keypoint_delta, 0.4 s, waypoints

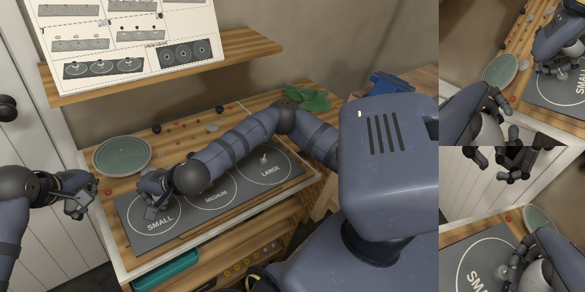R -143 617 429, -7 99 7, -83 -10 55, 0, tips 18 35 106, 19 52 108, 7 45 63, -10 42 56, -22 41 51. L -273 550 371, 0 100 0, -14 0 -99, 7, tips 17 -31 106, 18 -63 108, 6 -43 74, -10 -40 66, -22 -39 60. Base. Camera 671, 4 68 73, 100 -5 0

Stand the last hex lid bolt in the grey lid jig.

R503482510506501497497501502t500494500i499509499m500499503r500498502l500499501 L505502508498501494501501506t500504500i500495499m500500500r500500500l500500500 B500500500
